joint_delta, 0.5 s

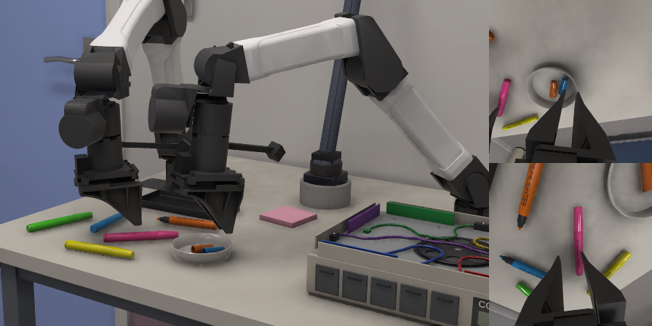R joints 13 20 101 61 88 55, 363 -190 40, -3 2 -100, 67 74 0, 34. L joints 44 43 58 72 91 12, 371 -7 58, 9 -7 -99, 53 85 -1, 18. Camera 1412 605 452, -85 -47 -24, -49 87 1

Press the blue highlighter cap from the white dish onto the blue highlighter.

R448440534522504122500 L509521474505500509500
